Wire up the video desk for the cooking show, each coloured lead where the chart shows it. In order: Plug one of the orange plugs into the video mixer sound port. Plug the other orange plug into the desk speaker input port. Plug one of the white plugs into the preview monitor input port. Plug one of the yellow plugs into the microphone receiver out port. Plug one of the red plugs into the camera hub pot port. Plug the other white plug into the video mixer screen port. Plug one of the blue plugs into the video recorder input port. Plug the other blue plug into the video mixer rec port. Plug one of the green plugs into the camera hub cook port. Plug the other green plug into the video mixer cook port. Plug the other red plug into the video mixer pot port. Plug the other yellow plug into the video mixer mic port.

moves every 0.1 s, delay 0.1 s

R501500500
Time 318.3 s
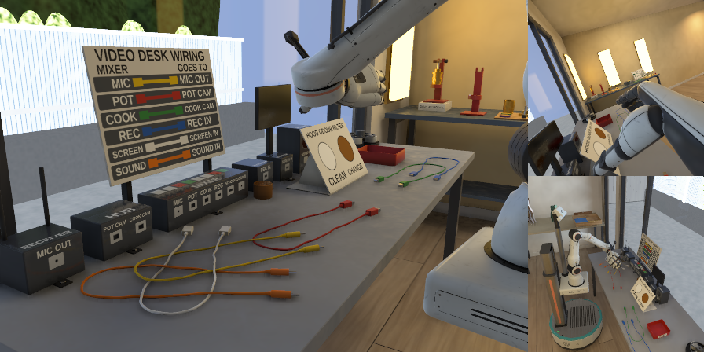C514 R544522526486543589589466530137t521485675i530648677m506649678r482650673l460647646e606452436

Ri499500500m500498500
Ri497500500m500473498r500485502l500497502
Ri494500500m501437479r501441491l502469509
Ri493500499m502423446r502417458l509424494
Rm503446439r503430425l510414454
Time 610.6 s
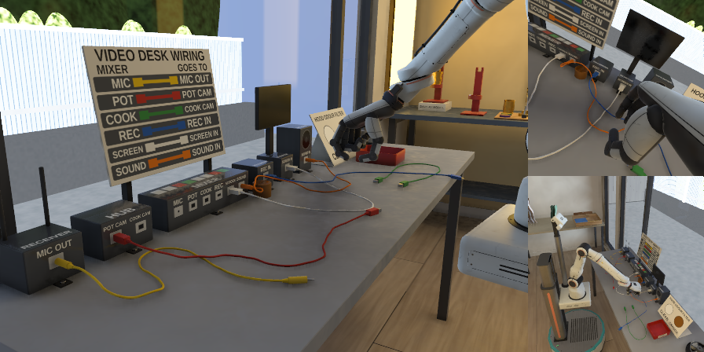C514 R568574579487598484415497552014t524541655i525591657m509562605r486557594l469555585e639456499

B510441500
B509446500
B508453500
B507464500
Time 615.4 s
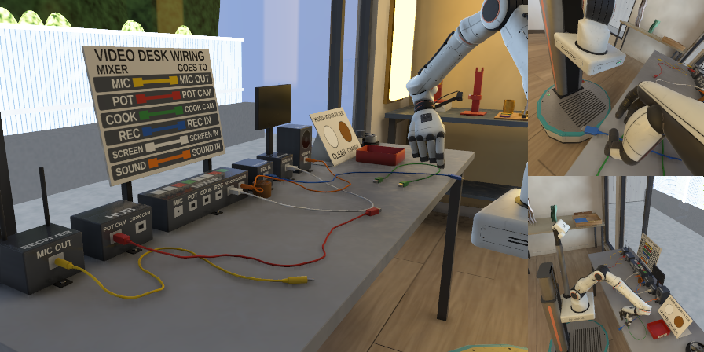C514 R642585606521597491466499406014t524541655i525591657m509562605r486557594l469555585e656472559

R514502500503494513500
R514503501503494513500
R513504500503495512500
R513506500502495509500
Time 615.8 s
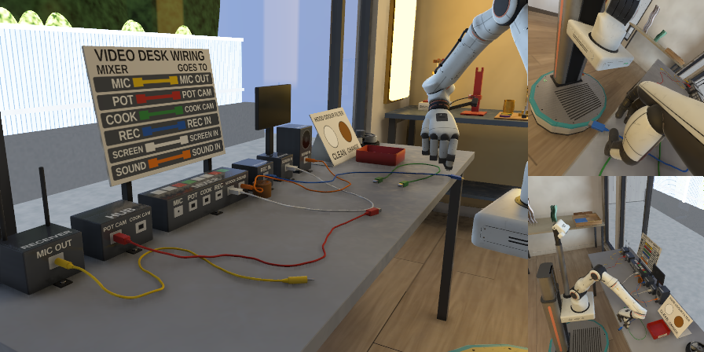C514 R647587607502600497474497403014t524541655i525591657m509562605r486557594l469555585e662469557

R511508500502497505500
R509511500
R505511500
R502508500
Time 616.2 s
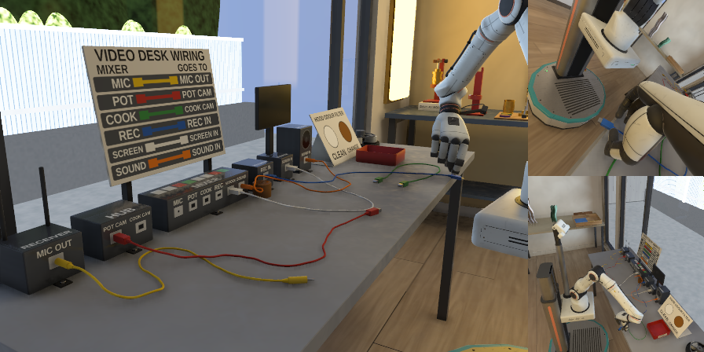C514 R651591607492600499479498402014t524541655i525591657m509562605r486557594l469555585e665469558

R500504499
hold
R500499499500500500500
hold
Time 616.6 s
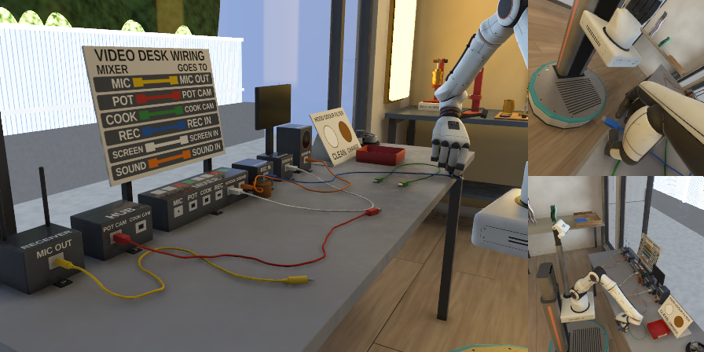C514 R651593607493600499479498402014t524541655i525591657m509562605r486557594l469555585e665470559

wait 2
R500500499
R500501499
R500502499
R500502499
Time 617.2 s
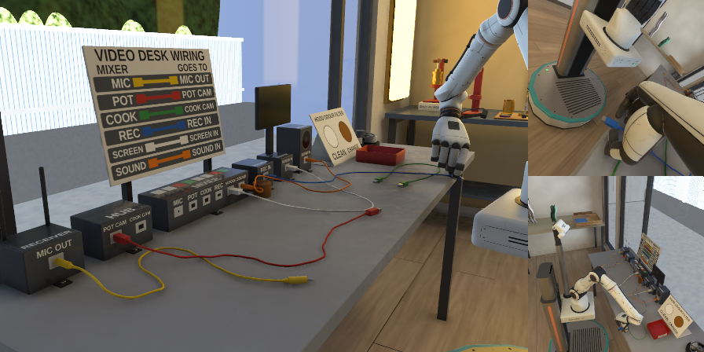C514 R651594607493600499479498402014t524541655i525591657m509562605r486557594l469555585e665471559

R500502499
R500499499
hold
hold
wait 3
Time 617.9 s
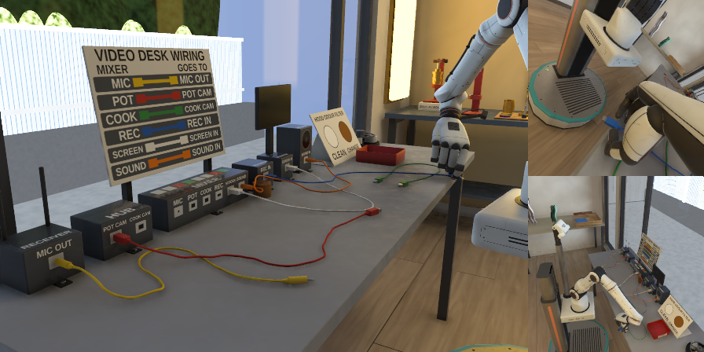C514 R651594607493600499479498402014t524541655i525591657m509562605r486557594l469555585e665471559

Rt500502500i500499500
R501500500t500506500i500495500
hold
R500500499i500495500
Rt500502500i501494500
R500500499
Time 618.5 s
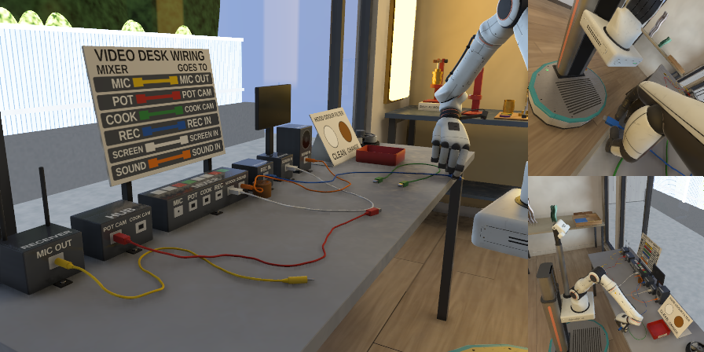C514 R651594607493600499479498402006t524547655i525587657m509561605r486557594l469555585e665471559

Rt500502500i501494499
Rt500502499i500496498l501500499
Rt502509496i502490494m500500496r500501496l501501497
Rt502516492i503483490m500500495r500500496l501501496
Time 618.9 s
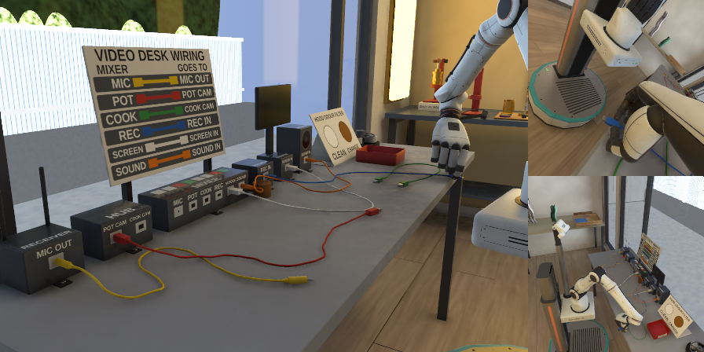C514 R651594607493600499479498402003t524548655i526583657m509561605r486557594l469555585e665471559

Rt502518491i503483490r500500496l501501496
Rt502519491i503482490m500500495r500500496l501501496
Rr500500496
Rm500500496r500501496l500501497
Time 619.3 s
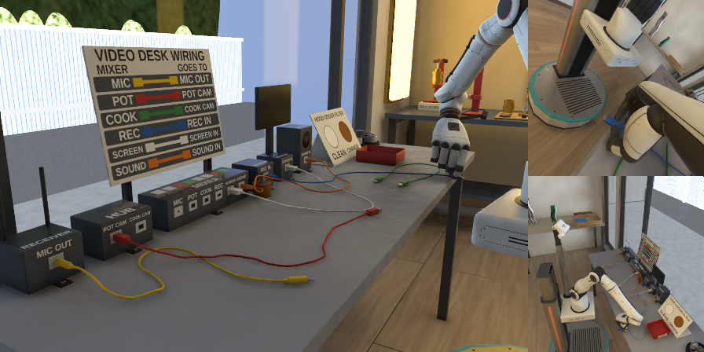C514 R651594607493600499479498402002t524549654i526582656m509561599r486557589l470557580e665471559

R500498499m500500496r500501496l500501497
R500489499
R500478499500501500500m500500496r500501496l500501497
R500467500500506499500m500501496l500501497
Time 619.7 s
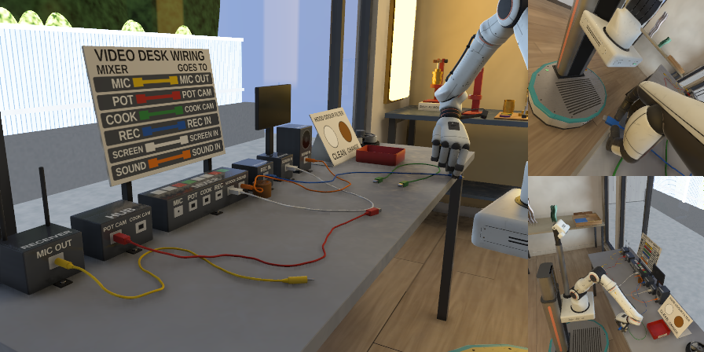C514 R651593607493600499479497402002t524549654i526582656m509562594r486558584l469558576e665470559

R500462500499512499500
R500459500499515498500m500502498r499502498l500501498
R500461500499516498500
R500461501499517498500
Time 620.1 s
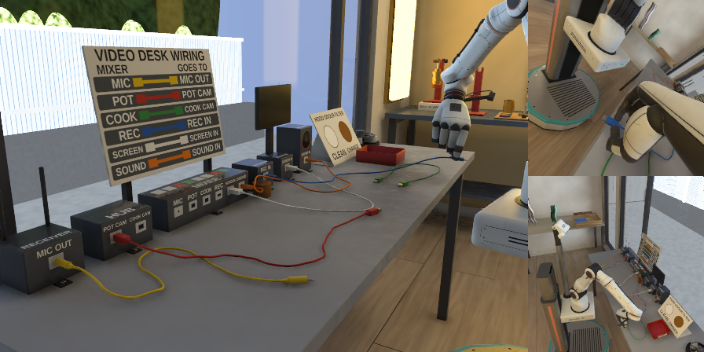C514 R651577607495600500465498406002t524549654i526582656m509563590r486559581l469559573e667465551

R501461501499517498500
R500460501499517498500
R499461500499518498500
R496462499499518499500
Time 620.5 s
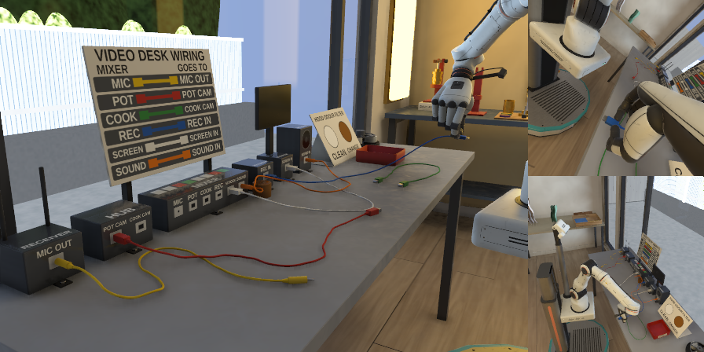C514 R652560607498600501443499418003t524549654i526582656m509564589r486560580l469560572e669460542

R493463499498517499500
R487466498498517499500
R480470496498517499500
R472476494498517499500
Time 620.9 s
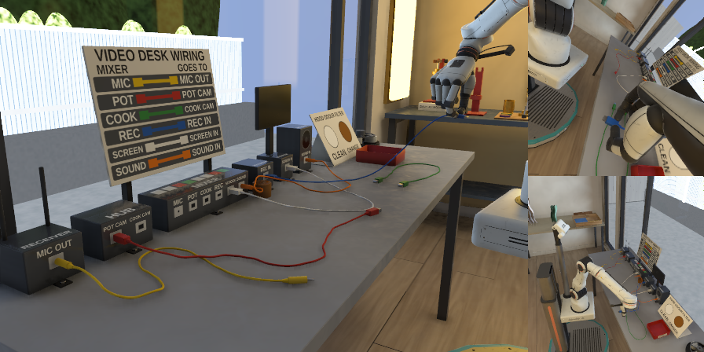C514 R648545607500600499423500436003t524549654i526582656m509564589r486560580l469560572e670456534

R467483493498517499500
R465489491498517500500
R465493490498517500500
R470496492499514501500
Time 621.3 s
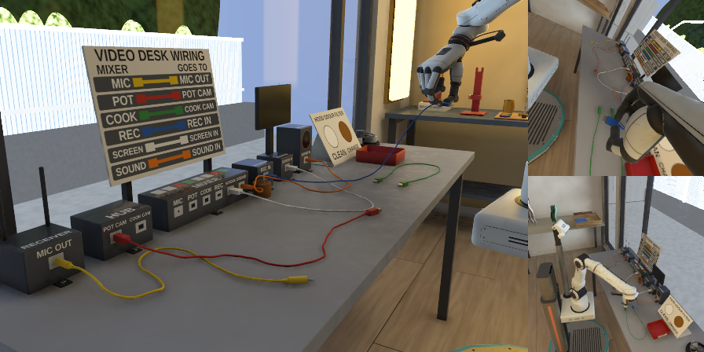C514 R635537604502600496409500458003t524549654i526582656m509564589r486560580l469560572e668454526

R476498493499511501500
R487499495500506501500
R496499498
hold
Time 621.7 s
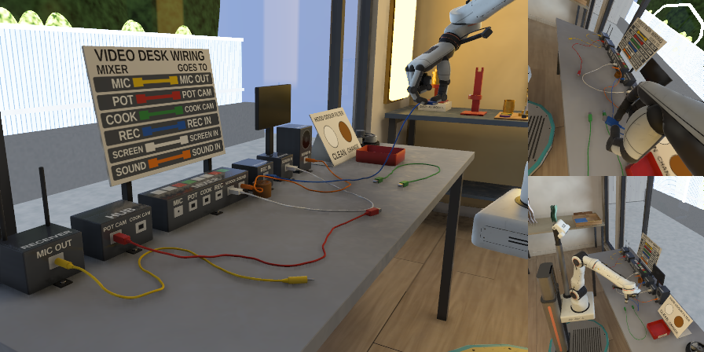C514 R625536601501600494404500474003t524549654i526582656m509564589r486560580l469560572e668453520

hold
R500500500500500501500 B499503500
B498511500
B496522500
